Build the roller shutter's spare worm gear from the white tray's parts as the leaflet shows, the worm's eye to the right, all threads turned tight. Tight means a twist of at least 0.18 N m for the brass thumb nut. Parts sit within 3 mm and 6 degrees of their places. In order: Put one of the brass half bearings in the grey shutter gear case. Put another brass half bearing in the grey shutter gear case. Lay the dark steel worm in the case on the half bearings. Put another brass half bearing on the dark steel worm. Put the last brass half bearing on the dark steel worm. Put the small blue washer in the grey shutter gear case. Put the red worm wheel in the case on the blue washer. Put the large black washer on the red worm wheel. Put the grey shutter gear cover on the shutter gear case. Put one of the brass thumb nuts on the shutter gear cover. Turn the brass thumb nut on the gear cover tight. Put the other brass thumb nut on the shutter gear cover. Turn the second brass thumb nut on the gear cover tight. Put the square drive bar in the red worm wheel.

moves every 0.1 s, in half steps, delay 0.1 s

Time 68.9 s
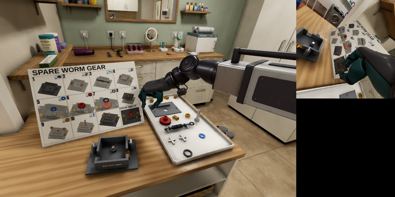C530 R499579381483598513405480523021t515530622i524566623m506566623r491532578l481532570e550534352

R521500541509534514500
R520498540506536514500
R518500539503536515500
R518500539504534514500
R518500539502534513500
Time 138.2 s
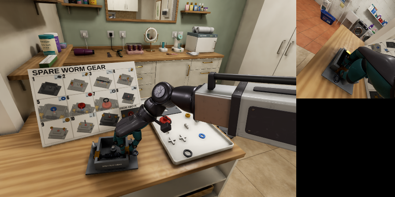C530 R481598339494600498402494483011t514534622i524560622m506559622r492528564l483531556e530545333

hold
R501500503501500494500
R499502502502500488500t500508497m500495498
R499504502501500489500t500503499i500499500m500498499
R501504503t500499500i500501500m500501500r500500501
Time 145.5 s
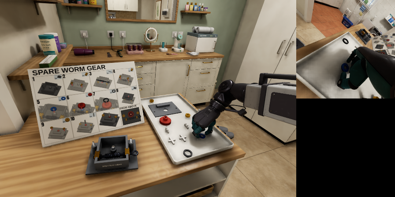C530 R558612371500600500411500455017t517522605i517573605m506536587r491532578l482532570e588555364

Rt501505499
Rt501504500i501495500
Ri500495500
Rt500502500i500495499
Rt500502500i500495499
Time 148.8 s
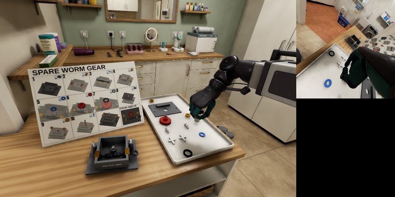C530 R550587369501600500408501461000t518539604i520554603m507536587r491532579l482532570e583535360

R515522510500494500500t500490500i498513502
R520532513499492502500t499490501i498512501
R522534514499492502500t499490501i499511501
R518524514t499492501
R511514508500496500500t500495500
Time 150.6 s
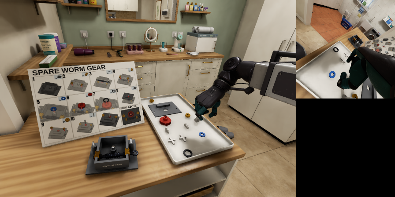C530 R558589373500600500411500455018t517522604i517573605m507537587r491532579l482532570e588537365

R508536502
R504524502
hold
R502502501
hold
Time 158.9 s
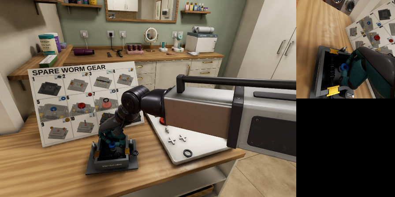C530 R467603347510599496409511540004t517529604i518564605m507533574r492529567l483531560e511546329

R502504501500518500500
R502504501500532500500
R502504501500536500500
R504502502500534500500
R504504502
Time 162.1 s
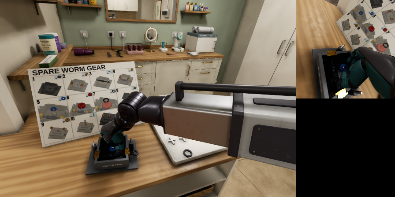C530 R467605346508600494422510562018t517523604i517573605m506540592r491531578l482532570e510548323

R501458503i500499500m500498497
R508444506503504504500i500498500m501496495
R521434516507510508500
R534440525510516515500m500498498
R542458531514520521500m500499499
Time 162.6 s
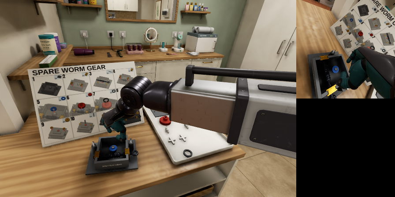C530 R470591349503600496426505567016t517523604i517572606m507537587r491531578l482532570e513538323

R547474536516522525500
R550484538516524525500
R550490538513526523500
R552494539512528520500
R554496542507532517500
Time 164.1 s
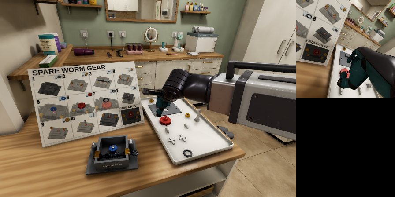C530 R510586383489599511504490599016t517523604i517572606m506536587r491531578l482532570e538537333

R550514547484524487500
R542518540486520488500
R527520526490512493500
R513516514497506496500
R506508506
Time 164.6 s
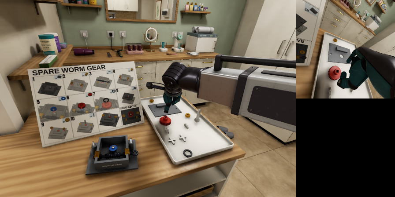C530 R520591392499600500520500598016t517523604i517572606m506536587r491531578l482532570e537537346

hold
hold
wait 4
R504514502499502502500
R503532504499504502500
R501548503500506500500
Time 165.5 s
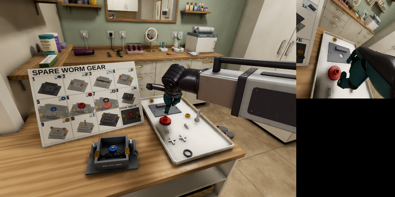C530 R521592393500600500521500598016t517523604i517572606m506536587r491531578l482532570e537539347

R501556503500508500500
R502550501500506500500
R502538501
R502526501
R502518501
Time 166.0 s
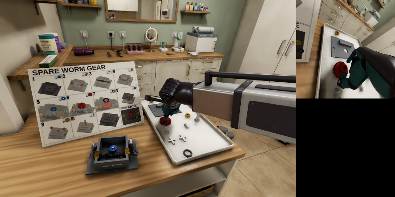C530 R521605393500600500526500597016t517523604i517572606m506536587r491531578l482532570e535550348

R501508503
hold
Rt500502500i500498500
Rt501505500i501494499
hold
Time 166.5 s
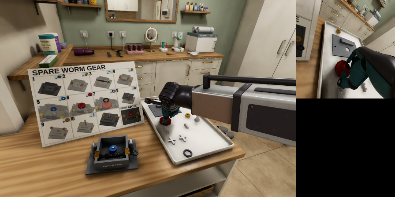C530 R521608393500600500526500597014t517524604i517571606m506536587r491531578l482532570e535552348

Rt500504500i501495499
Ri501495500
Rt500502500i501495500
Rt500502500i500495499
R502500501t500499499i500499499
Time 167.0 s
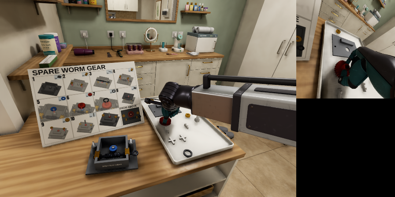C530 R521607393500600500526500597006t518529604i519563605m506536587r491531578l482532570e535552348

Rt500502498i500497498m500500498r500500498l501500499
Rt500505497i501494496m500498496r500499496l501499496
Rt501508497i502492496m500498496l502499496
R502496501m500498496r500499496l502500496
R504492502t501507497i502491496m500498496r500499496l502500496
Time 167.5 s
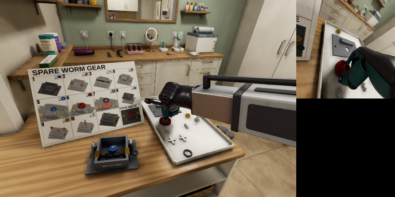C530 R521607393500600500526500597003t518530604i519562604m507534583r492530575l483531566e535552348

R504486502m500498496r500499496l501500496
R501482503m500499496r500499496l501499496
R501480503t500507496m500499496r500499496l500499496
R502482501m500499496r500499496l500500496
R502488501m500499496r500499496
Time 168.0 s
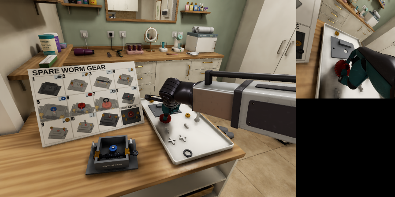C530 R521603393500600500526500597001t518531604i519562605m507532577r492529570l483530560e535549348

Rm500499496r500500496
hold
Rm500500497r500500497l501500499
hold
hold
Rm500501498r500500497
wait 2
R502480501
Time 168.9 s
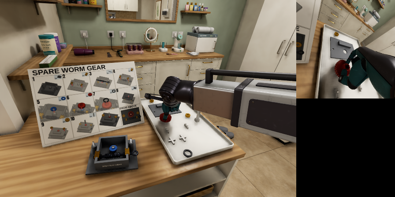C530 R521602393500600500526500597001t518531604i519563605m507532570r492528565l484531556e535548348

R502458501
R498436499
R492420494504500505500
R476426476514498512500
R461444459522498518500
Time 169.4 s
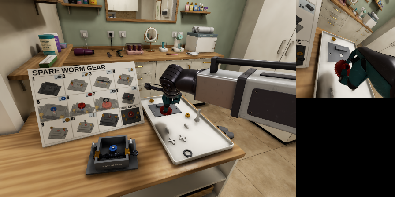C530 R519589392498600501526499597001t518531604i519563605m507532570r492528564l484531556e535537346

R450462449525496525500
R446476444526494527500
R438484438523494526500
R431488434517494523500
R423494432509492516500
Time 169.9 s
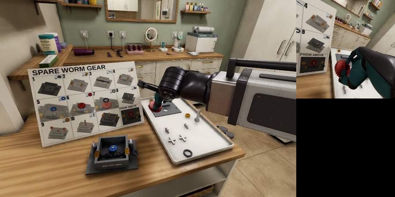C530 R505579378478595523524483596001t518531604i519563605m507532570r492528564l484531556e534535326

R421498431498490508500
R420504433488490496500
R422508438482492486500
R427512446479492480500
R435516452475492475500
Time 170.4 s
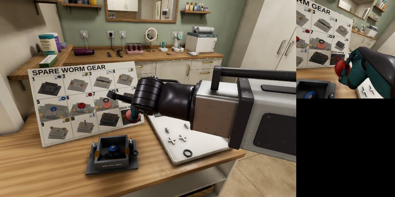C530 R483579360474595519518485597001t518531604i519563605m507532570r492528564l484531556e518535312

R442526456474494473500
R446536460477496472500
R462548473484496478500
R478554486490498488500
R492546494494498494500
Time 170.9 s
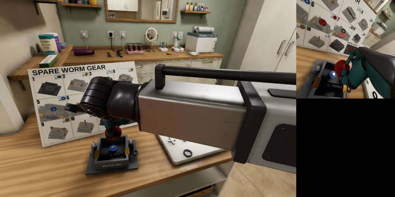C530 R468588347496600500512501599001t518531604i519563605m507532570r492528564l484531556e495536311

R499530497i501492496l500500501
R502514501
hold
hold
hold
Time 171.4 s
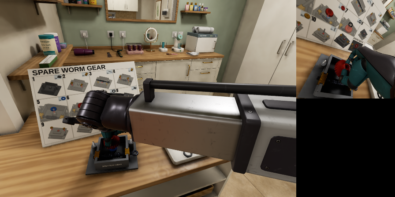C530 R467596346499600497511503599001t518531604i519563605m507532570r492528564l483531556e492542311

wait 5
R504506502500504500500
R506514501500508500500
R504516502
R502512501
R502508501500502500500t501507495i501492497
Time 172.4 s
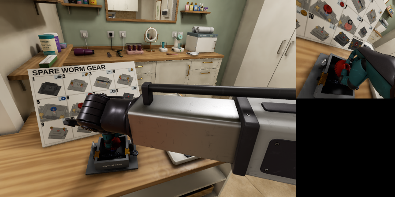C530 R468598346499600497514503599001t518531604i519563605m507532570r492528564l483531556e492544311

R502506501500506500500
R502506501500518500500
R502504501500530500500
R502504501500536500500
R501504503500534500500
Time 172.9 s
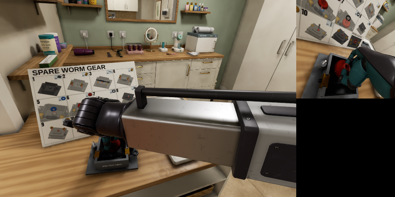C530 R468600346498600498527503596001t519531604i519563605m507532570r492528564l483531556e488546311

hold
R502502501498500499500
hold
hold
hold
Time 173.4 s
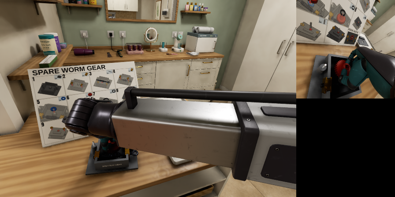C530 R468601346498600497540503592001t519531604i519563605m507532570r492528564l483531556e485547312

R501502503t500504498i500496498r500500499
R501504503t501500500i500499500r500500501l500501500
Rt500499500i500501500r499500500l500500499
Rr500500499l500499500
Rt499498500i500501500r500500499l500499500
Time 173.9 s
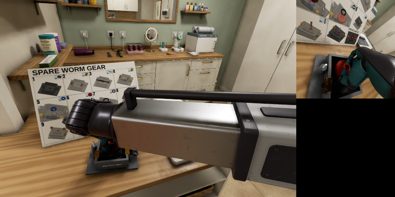C530 R467602346499600497539503592003t519531605i519564606m507532570r492528565l483531556e484547312

Rt500498500i500501500
Rt499495499i500505500m500500501r500500501l500500501
Rt500495501i499506500m500501508r500500503l500501508
Rt499497500i499504500m500501511r499502509l500500507
R504492502t499499500m500503512r499501507l500501510
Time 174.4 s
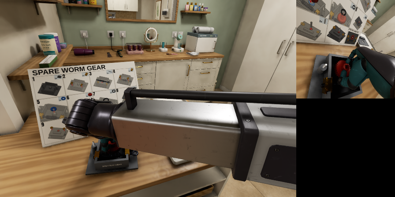C530 R467602346498600497539503592010t518526604i519569606m507532572r492528565l483530557e485547312

R504482502i499499499m500503509l500501505
R504468502501502503500t499497500i499503499m500503506r500501503l500501505
R508456502t499495501i498505499m500501504r500501503l500502504
R524450501505508507500i499505500r500501503l500501502
R546450499511514517500r500501503l500501502
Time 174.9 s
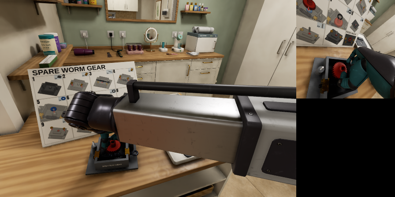C530 R468596346497600498540503592017t517522605i517573605m507536585r492530575l482531567e486542312

R562460499515520524500l500500502
R568474500514522525500l500500503
R570486501514524525500
R572490500512526524500
R577494500508528523500
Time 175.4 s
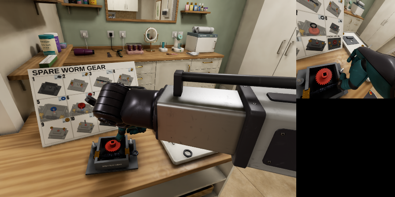C530 R483587346478597512556503583021t516520605i517575605m507536587r492531578l482532570e505536306

R581496500504530518500
R585496502496534512500
R587498503492536507500
R582500503488536501500
R580502504485534494500
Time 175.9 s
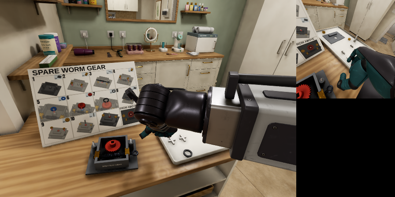C530 R504585346468592522577512563021t516520605i517575605m507536587r492531578l482532570e525535305

R574504505483532489500
R571506503479530484500
R568508504476526481500
R565512505478524477500
R558520506478522477500
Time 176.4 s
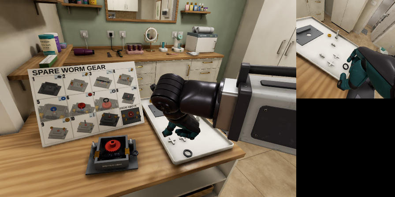C530 R525587346483598514592511537021t516520605i517575605m507536587r492531578l482532570e531534314

R552528505479518480500
R540532505485514485500
R523532503491510491500
R508522502
R504508502497502496500
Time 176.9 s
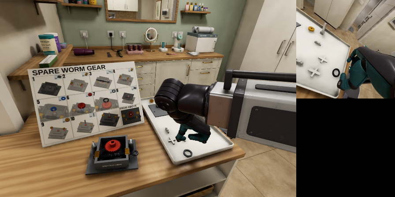C530 R537594347499600501598501521021t516520605i517575605m507536587r492531578l482532570e532540323

hold
hold
hold
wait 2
R502514501
R500532500
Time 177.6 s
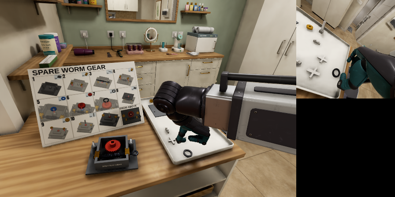C530 R537595347500600500598500520021t516520605i517575605m507536587r492531578l482532570e532542324

R500548500
R501556498
R503550499
R502538501
R502526501
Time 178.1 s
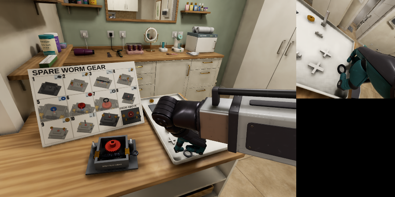C530 R537607346500600500598500520021t516520605i517575605m507536587r492531578l482532570e531552324

R502516501
R502508501
hold
hold
Rt500503499i500496500
Rt501504499i501495500
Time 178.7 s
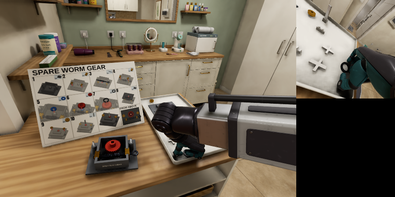C530 R537612346500600500598500520021t516520605i517575605m507536587r492531578l482532570e531555324

Rt501504499
Rt501504499i501495500
Ri500495500
Rt500503500i500495500
Rt500499500i500499499
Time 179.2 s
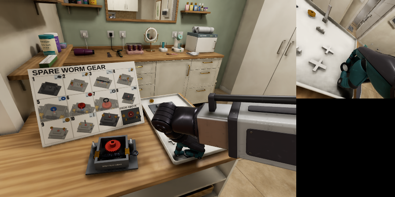C530 R537612346500600500598500520013t517525604i517569606m507536587r492531578l482532570e531555324

Rt500502499i501497498m500499497r500499497l501500498
R502498501m500498496r500499496l502499496
R502494501t500504499i500496499m500498496r500499496
R504490502m500498496r500499496l502499496
R503486504i500496499m500498496r500499496l501499496
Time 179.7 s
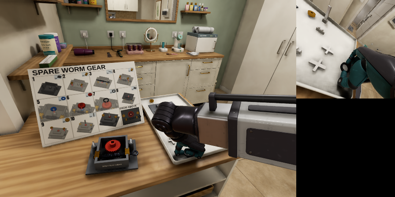C530 R537611346500600500598500520010t517526604i518567605m507534583r492530575l483531567e531554323

R501482503t500503499m500499496r500499496
R502480501t500503499i501495499m500499496r500499496l501500497
R502484501i501495498r500499496
Rm500500497r500499496
Rr500500497l500501499
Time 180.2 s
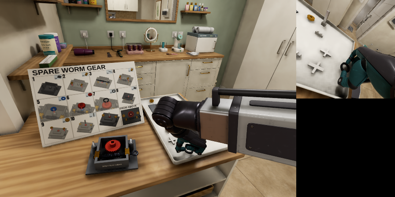C530 R537607346500600500598500520009t518526604i518567605m507532577r492529570l484530561e531551323

R502498501
Rm500500498r500500498
Rr500500498
hold
hold
R503482504
